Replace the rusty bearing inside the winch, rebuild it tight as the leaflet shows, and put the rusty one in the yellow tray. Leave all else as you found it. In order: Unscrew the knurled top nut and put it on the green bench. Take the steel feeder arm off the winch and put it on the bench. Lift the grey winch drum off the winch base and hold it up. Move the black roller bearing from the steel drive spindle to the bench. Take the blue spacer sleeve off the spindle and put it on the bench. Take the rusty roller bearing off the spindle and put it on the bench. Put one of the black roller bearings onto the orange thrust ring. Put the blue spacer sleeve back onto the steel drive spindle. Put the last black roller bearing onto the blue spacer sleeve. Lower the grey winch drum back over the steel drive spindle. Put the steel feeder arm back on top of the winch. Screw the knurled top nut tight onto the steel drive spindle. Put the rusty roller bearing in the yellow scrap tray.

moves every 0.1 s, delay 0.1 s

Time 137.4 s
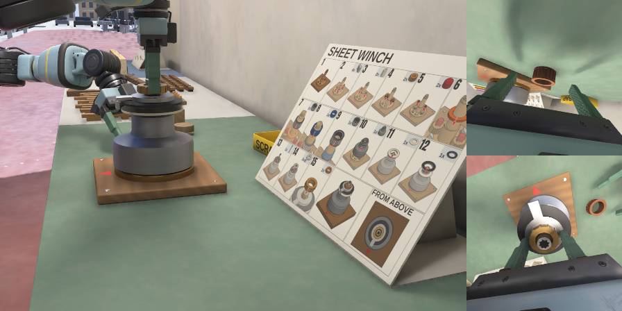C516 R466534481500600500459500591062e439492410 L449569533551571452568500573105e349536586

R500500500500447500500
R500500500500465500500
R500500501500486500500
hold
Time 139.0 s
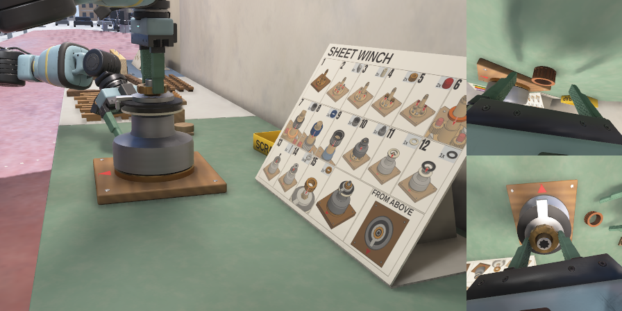C516 R466534481500600500475500597052e438491410 L449569533551571452568500573105e349536586

R500500500499554500500
R500500500499553500500
R500500500499554500500
R500500501499555500500
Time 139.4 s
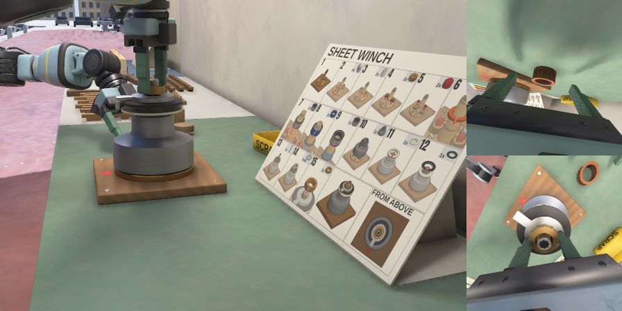C516 R466534480500600501545499589052e438490409 L449569533551571452568500573105e349536586

R500500501499555500500
R500500501499554501500e497493504
R500500501499554501500
R501500501499554501500
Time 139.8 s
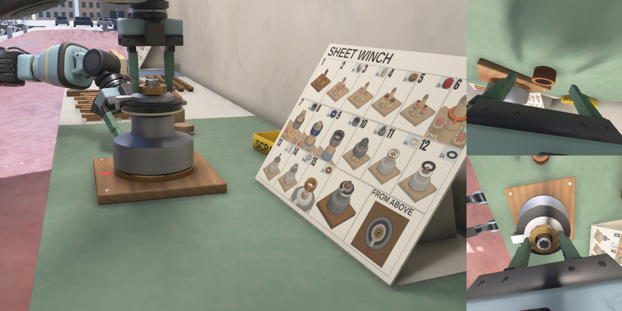C516 R466534480501600501599499517052e437487409 L449569533551571452568500573105e349536586

R501500501499554501500
R501501501500554501500
R501501501500554501500e496492503
R501501501500554501500
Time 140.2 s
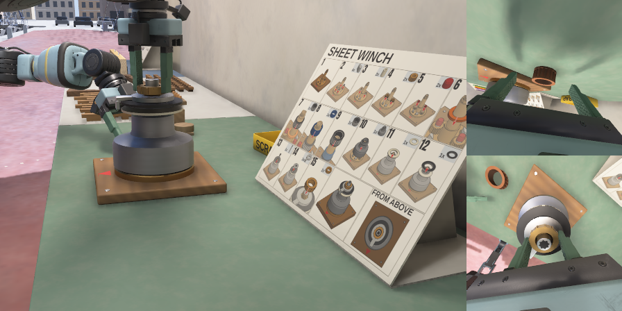C516 R465534480501600500585499448052e436485410 L449569533551571452568500573105e349536586

R502501501500554501500
R502501501500554501500
R502501501500554500500
R502501501500555500500
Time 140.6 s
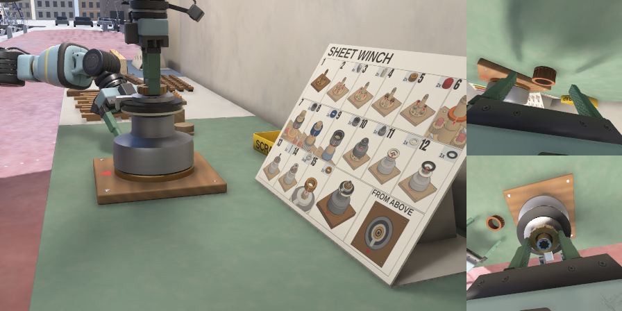C516 R465535481500600500510500401052e434481411 L449569533551571452568500573105e349536586

R502501500500554500500
R502501500500554500500e495490502
R502501500500554500500
R502501500500555500500
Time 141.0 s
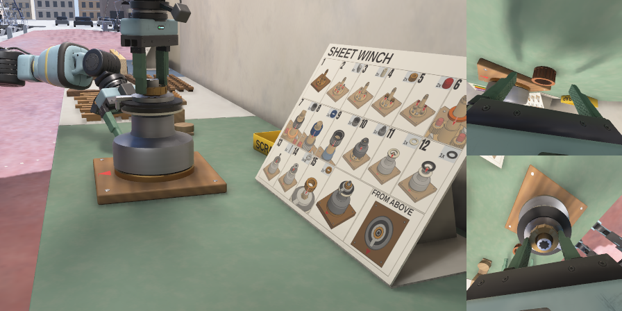C516 R465535481500600500434500425052e432477411 L449569533551571452568500573105e349536586

R502501500499555500500
R502501499499553500500
R501501499499536500500
R501501499499514500500
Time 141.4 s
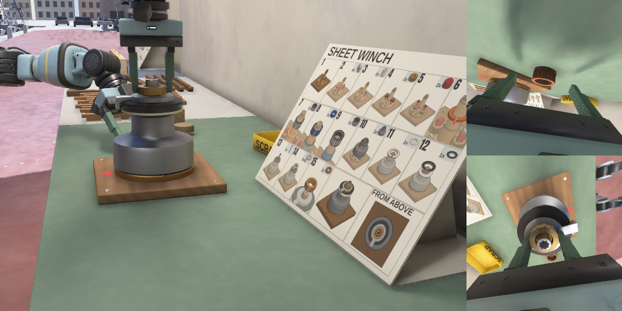C516 R465535481500600501400500493052e430475412 L449569533551571452568500573105e349536586

hold
hold
R501501499499500500514
R501501499499500500510
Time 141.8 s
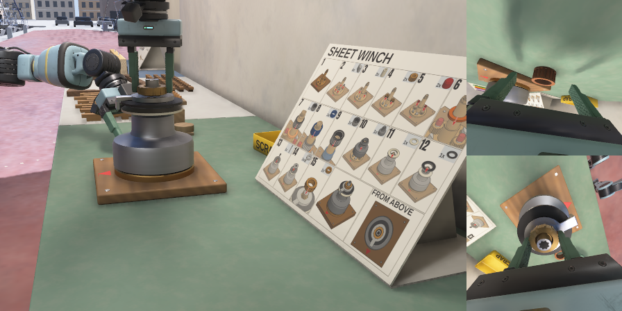C516 R466535481500600501400500499052e430474412 L449569533551571452568500573105e349536586

hold
hold
R500500500500491500500
R500500500500470500500
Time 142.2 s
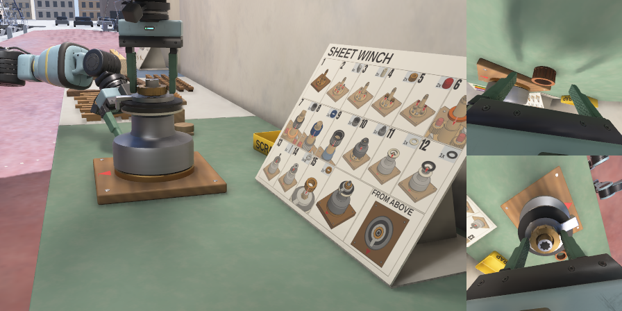C516 R466535481500600500400500497062e431475412 L449569533551571452568500573105e349536586

R500500500500453500500
R500500501500448500500
R500499500500447500500
R500500500501446500500e504506497
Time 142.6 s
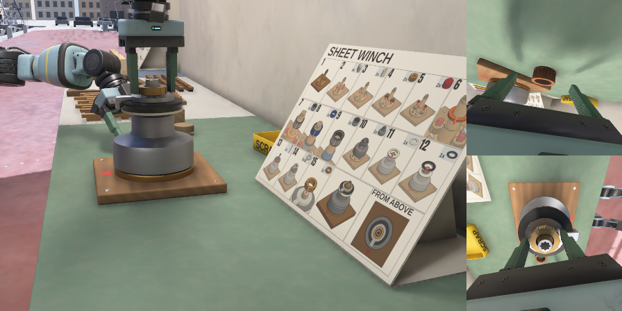C516 R466535481500600500425500434062e433479411 L449569533551571452568500573105e349536586

R500500500501446500500
R499500500500445500500
R500500500500446500500
R500500500500447500500
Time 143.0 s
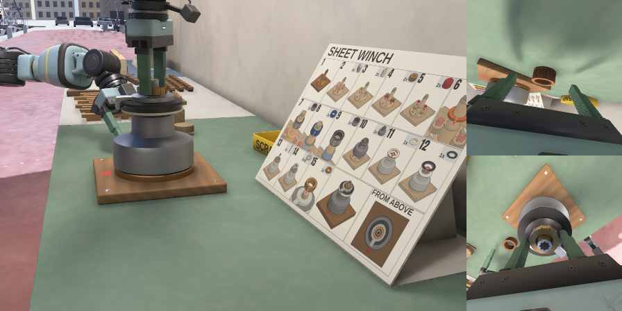C516 R466535481500600500487500401062e434481410 L449569533551571452568500573105e349536586

R500500500500447500500
R500500500500446500500e502505499
R500500500500446500500
R500500500500446500500
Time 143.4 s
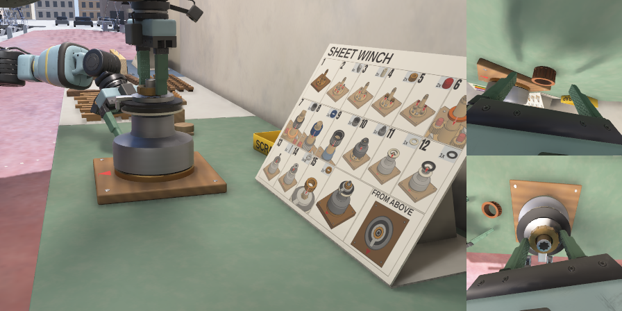C516 R466535481500600500571500430062e436485410 L449569533551571452568500573105e349536586

R500500500500446500500
R500500500500446501500
R500500500500445501500
R500500501501446500500e501502499
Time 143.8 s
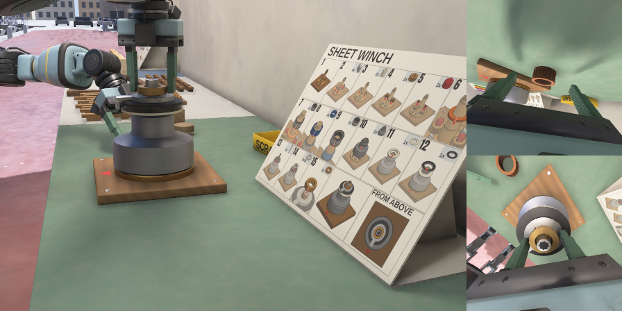C516 R466535481500600499600500504062e437488410 L449569533551571452568500573105e349536586

R500501500501446500500
R500500500500447500500
R500500500500446500500
R500500500500445500500
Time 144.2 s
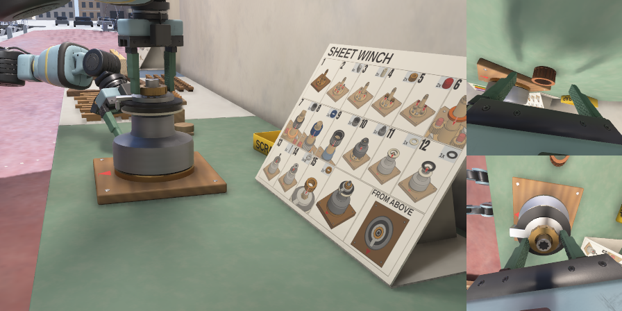C516 R466535481500600500573500569062e438489410 L449569533551571452568500573105e349536586

R500500500500445500500
R500500500500446500500
R500500500500446500500
R500500500500447500500e501503501
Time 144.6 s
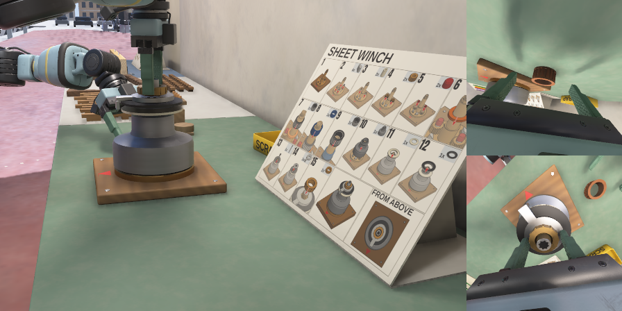C516 R466535481500600500488500599062e439492410 L449569533551571452568500573105e349536586

R500500500500446500500
R500500500500446500500
R500500500500455500500
R500500500500475500500
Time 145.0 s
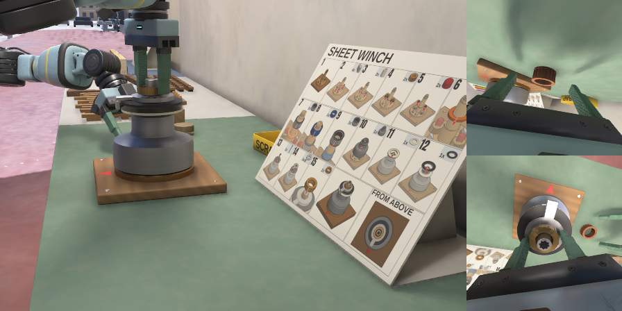C516 R466535481500600500426500567062e439494410 L449569533551571452568500573105e349536586

hold
hold
R500500500500501500460
R500500500500500500460
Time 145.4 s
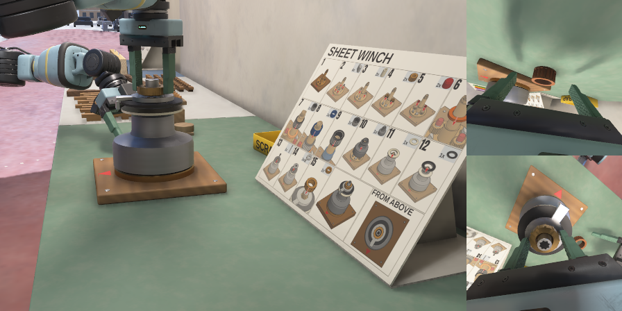C516 R466535481500600500413500549062e439494410 L449569533551571452568500573105e349536586

R500500500500500500460
R501500500500500500490
R501500500500502500490
R501500500500519500490
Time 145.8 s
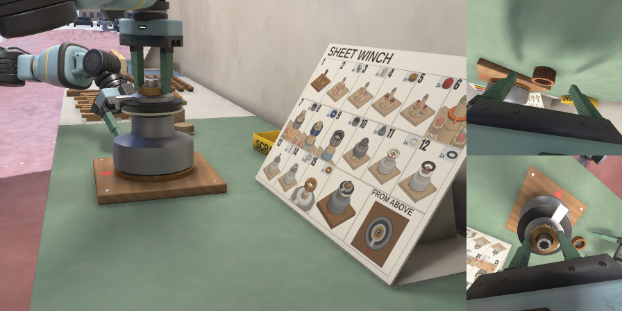C516 R466535481500600500413500549052e439494410 L449569533551571452568500573105e349536586

R501500500500540500500e499495500
R501500500500552500500
R501500500500554500500
R500501500500554500500
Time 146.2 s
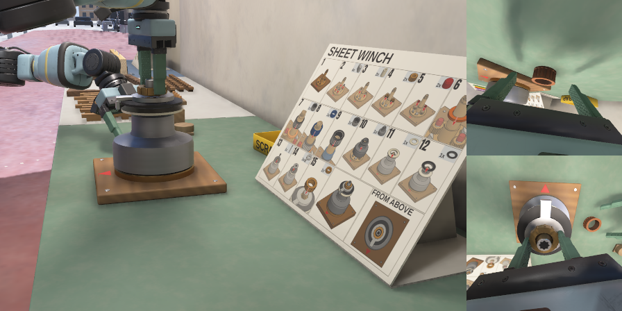C516 R466535481500600500465500594052e439493410 L449569533551571452568500573105e349536586

R500501500500554500500e498493499
R500501500500555500500
R500501500499555500500
R500501500499554500500
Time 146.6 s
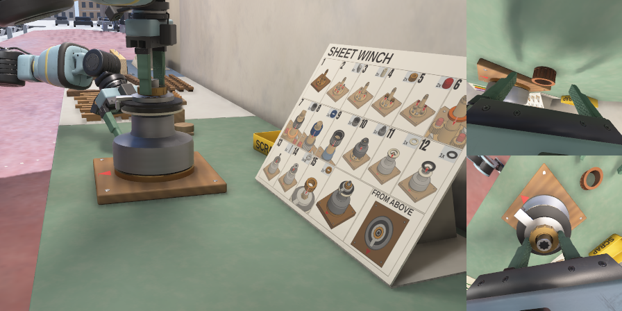C516 R466535480501600500546500589052e438490409 L449569533551571452568500573105e349536586

R500501501499554500500
R500501501499554501500
R501501501500554501500
R501501501500554501500e497492502
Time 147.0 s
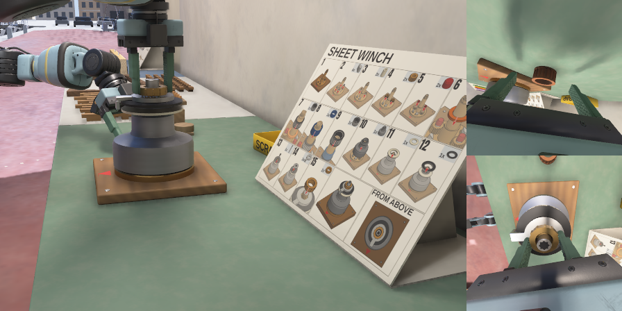C516 R466535480501600500596499528052e438489409 L449569533551571452568500573105e349536586

R501501501499555501500
R501501501499554501500
R501501501500554501500
R501501501500554500500
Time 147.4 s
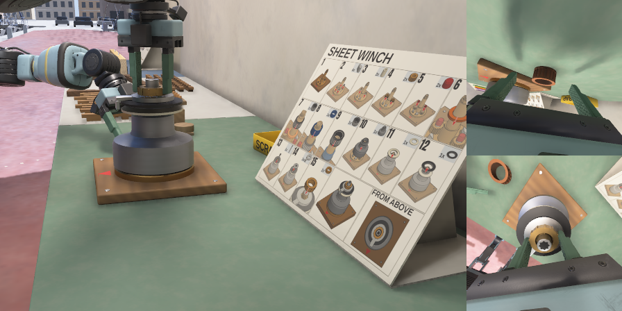C516 R465535480500600500586500449052e436485410 L449569533551571452568500573105e349536586

R501501501500554500500
R501501501500554500500
R501501501500555500500
R501501501500554500500e496492502
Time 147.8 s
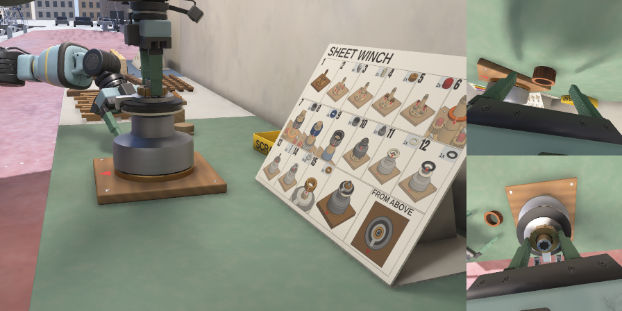C516 R465535481500600500531500405052e435484410 L449569533551571452568500573105e349536586

R501501501500554500500
R502501500500554500500
R502501500500554500500
R501501500500554500500e494489504
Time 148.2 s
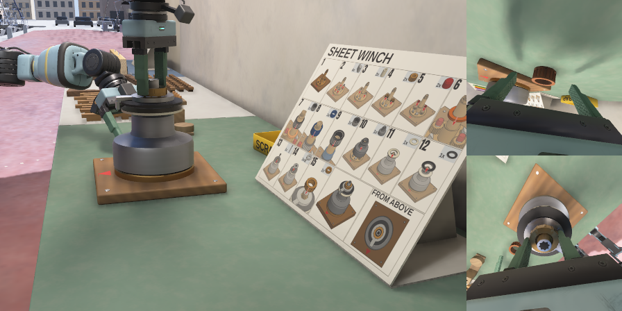C516 R465535481500600500442500419052e433479411 L449569533551571452568500573105e349536586

R501501500500554500500
R501501500499554500500
R501501500499553500500
R501501500499536500500
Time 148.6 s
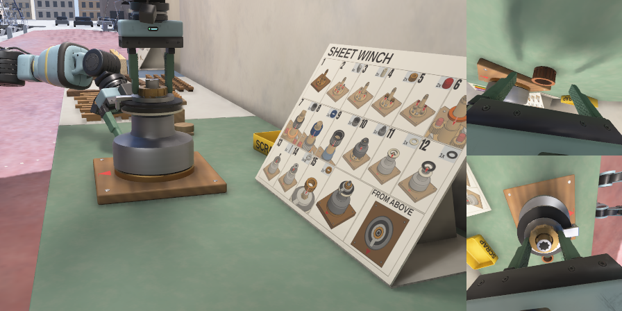C516 R465535481500600501401500486052e431475412 L449569533551571452568500573105e349536586

R501501500499514500500
hold
hold
R501501500499499500514
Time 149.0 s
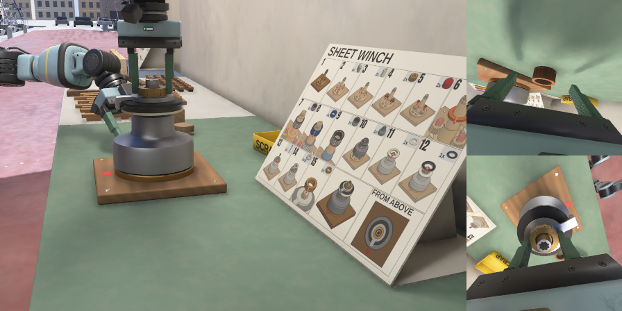C516 R465535481500600501400500499052e430475412 L449569533551571452568500573105e349536586

R501501500499499500510
hold
R500500499500500500500
R500500499500492500500
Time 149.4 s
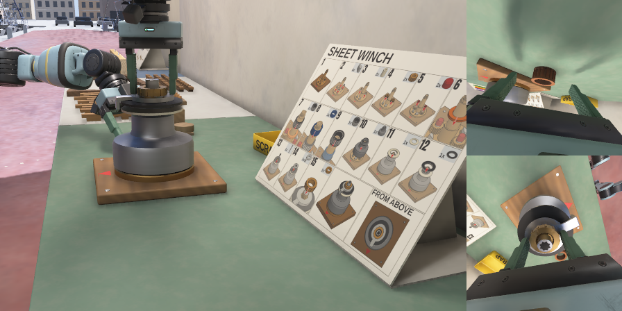C516 R466536481500600500400500498062e430475413 L449569533551571452568500573105e349536586

R500499500500471500500
R500500500500453501500
R500500500500446501500
R500500500500446500500
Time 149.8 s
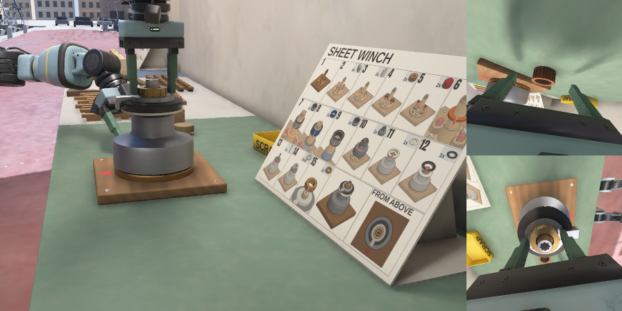C516 R466535481499600500419499442062e433478412 L449569533551571452568500573105e349536586

R500500500501446500500
R500500500501446500500
R500500500500446500500e503506499
R499500500500446500500
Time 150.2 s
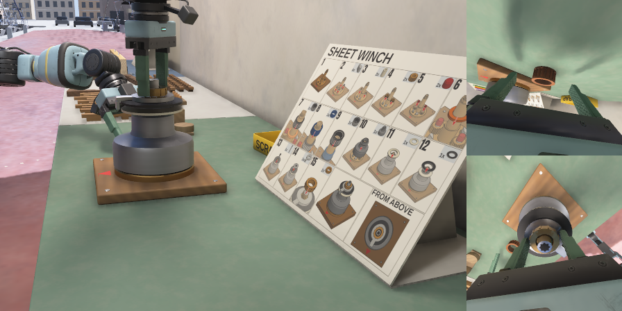C516 R466535481500600500477500403062e434481410 L449569533551571452568500573105e349536586

R499500501500445500500
R500500500501446500500
R500500500501447500500
R500500500500446500500e501503500
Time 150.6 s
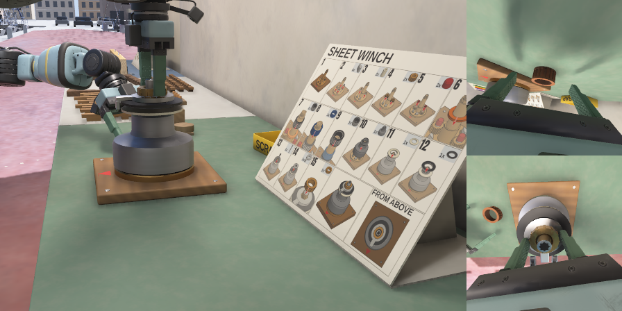C516 R466535481500600500564500423062e436485410 L449569533551571452568500573105e349536586

R500500500500446500500
R500500500500446500500
R501501500500446500500
R501500500501446500500
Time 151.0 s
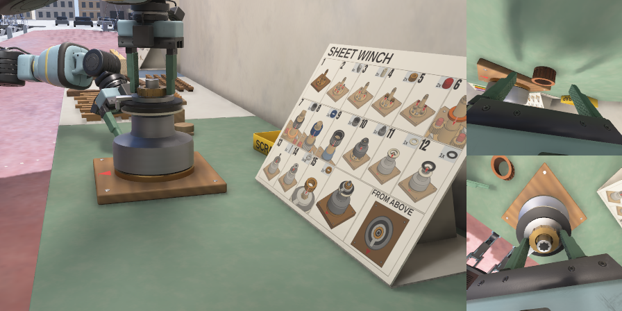C516 R466535481500600500599500485062e437486410 L449569533551571452568500573105e349536586

R500500500500446500500
R500500500500446500500
R500500501500446500500
R500500500500447500500e501503500
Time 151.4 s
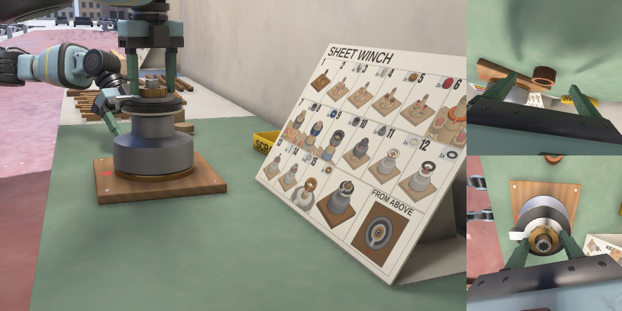C516 R466535481500600500572500570062e438490410 L449569533551571452568500573105e349536586

R500500500500446500500
R500500500500446500500
R500500500500446501500
R500500500500445501500
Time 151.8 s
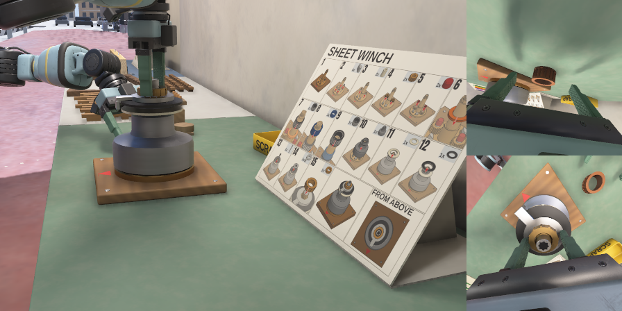C516 R466535481500600500498500600062e439492410 L449569533551571452568500573105e349536586

R500500500500445500500
R500500500500446500500e500502500
R500500500500447500500
R500500500501454500500
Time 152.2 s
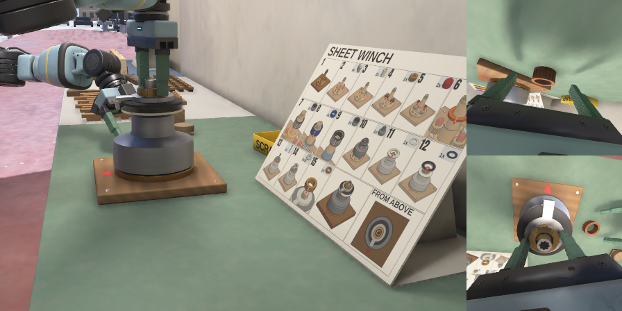C516 R466535481500600500433500574062e439493410 L449569533551571452568500573105e349536586

R500500500500475500500
hold
hold
hold
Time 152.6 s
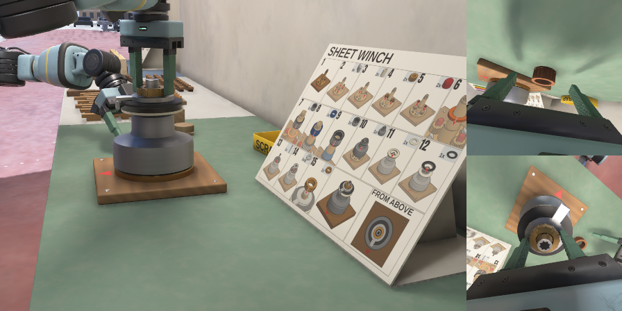C516 R466535481500600500413500548062e439494410 L449569533551571452568500573105e349536586

R500500500500500500460
R500500500500500500460
R500500500500500500460
R501500500501500500490
R501500500500508500490
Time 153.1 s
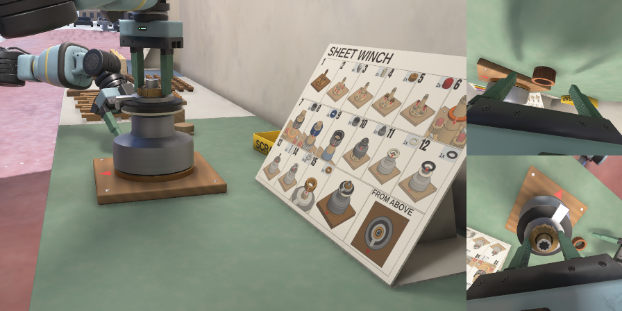C516 R466535481500600500412500548052e439494410 L449569533551571452568500573105e349536586

R501500500500526500490
R500500500500541500500
R500500500500547500500
R500500500500547500500e499494500
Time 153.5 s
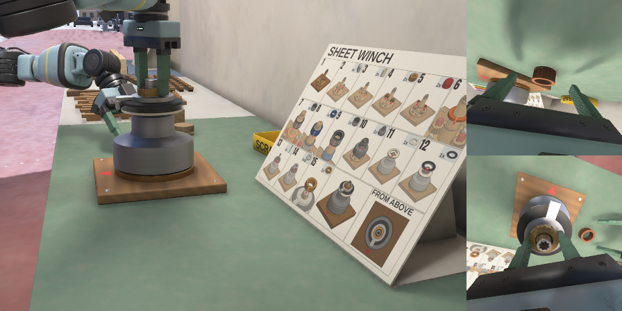C516 R466535481500600500441500581052e439494410 L449569533551571452568500573105e349536586

R500500500500547500500
R500500500500547500500
R500500500499548500500
R500500500499547500500
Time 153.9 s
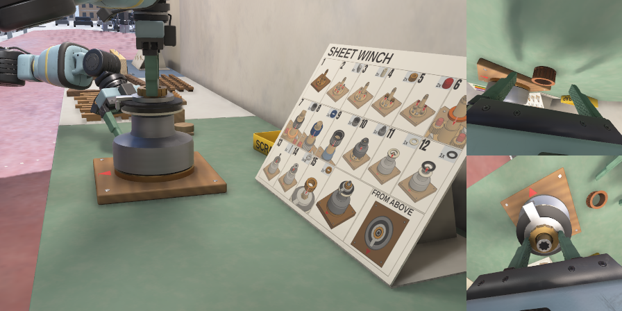C516 R466535481500600500509500600052e439492409 L449569533551571452568500573105e349536586

R500500500499546500500
R500500501499547500500e497493501
R500500501499547500500
R500501501499547500500
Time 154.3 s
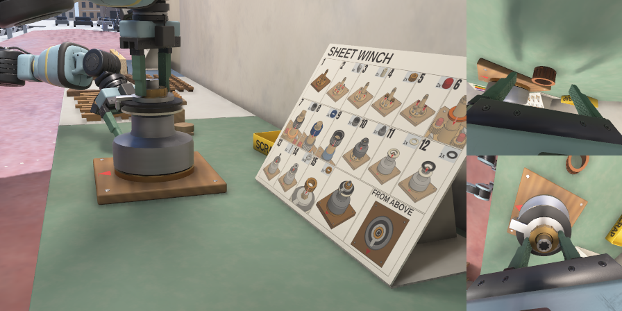C516 R466536480500600501572499569052e438490409 L449569533551571452568500573105e349536586

R500501501499547500500
R500500501499541501500
R501500501499526501500
R501500501499514501500
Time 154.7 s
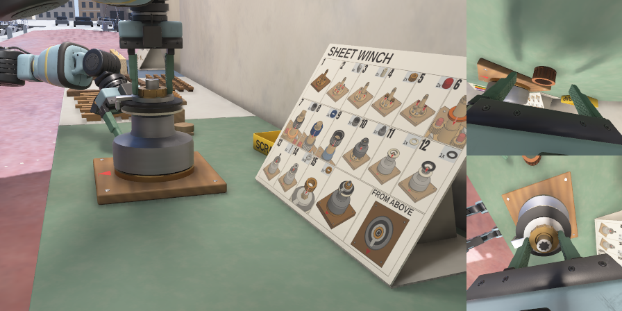C516 R466536480501600501599499513052e438488409 L449569533551571452568500573105e349536586

R501500501499509501500
R501500501499508501500
R501500501500509501500
R501500501500508501500
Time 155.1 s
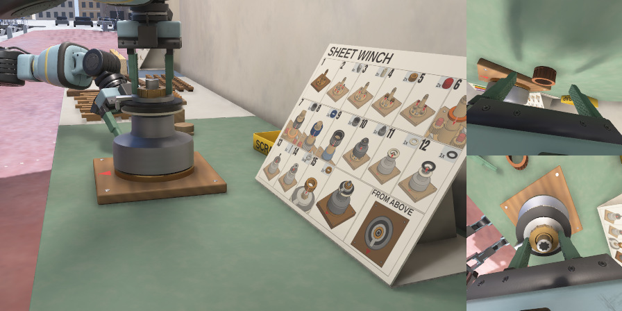C516 R466536480501600500600499500052e437488409 L449569533551571452568500573105e349536586

R501500501500506501500
hold
hold
hold
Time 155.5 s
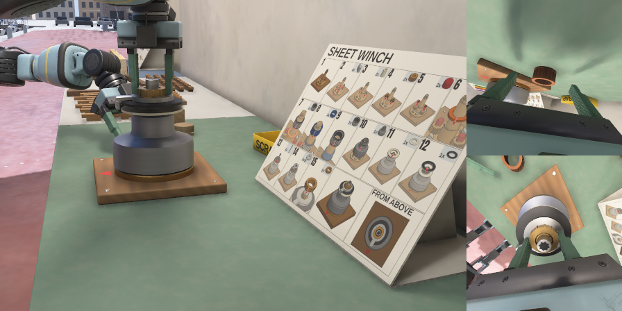C516 R465536480500600500600500495052e437488409 L449569533551571452568500573105e349536586

hold
R500500500500500500500
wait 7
R500500500500500500524 L500500500500500500471
hold
hold
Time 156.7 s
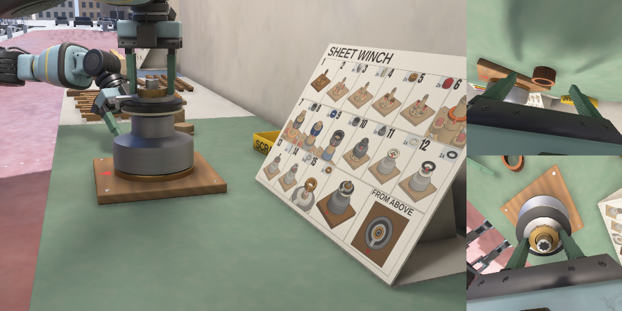C516 R466536480500600500600500495067e437488409 L449569533551571452568500573098e349536586

hold
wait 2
R500499500
R500494500500502500500 L503503497
R501486500 L507506493
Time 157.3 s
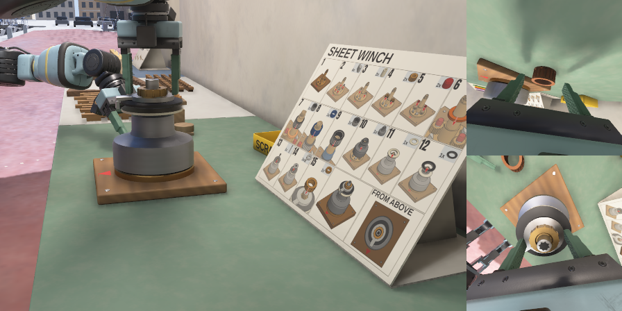C516 R466535480500600500600500495076e437488409 L449569533551571452568500573076e349536586

R500475494500498500500 L512510489500500499500
R499468484500494500500 L515513488
R497474469500490500500 L512512489
R495488456500485501500 L507508493
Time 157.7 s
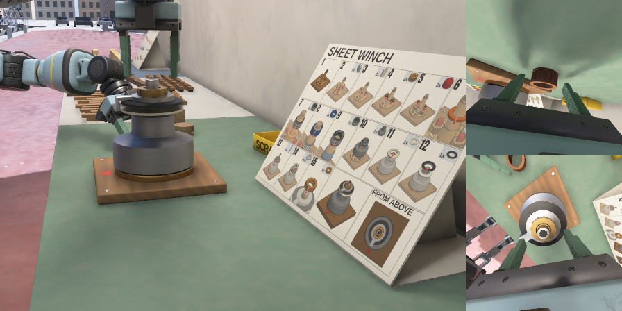C516 R465524476501600500600499500076e437482403 L455574528552571452568500573076e355539583

R494496449500483501500 L503504496
R494498449500482500500
R494498450500482500500e498501449
R494499450500483500500 L500500501
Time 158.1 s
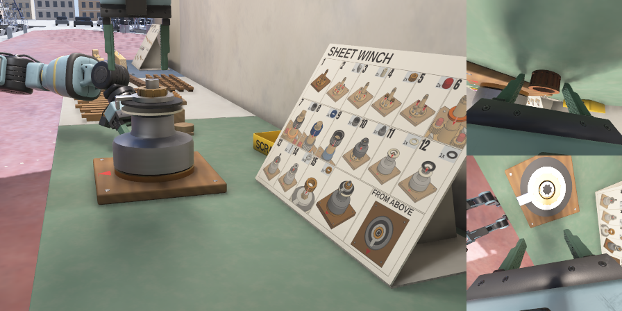C516 R462522454501600500597499525076e438483380 L456575527552571452568500573076e356540582

R494499449499483501500
R494498449499482501500
R494499449500482501500
R494499449500483500500e485507456
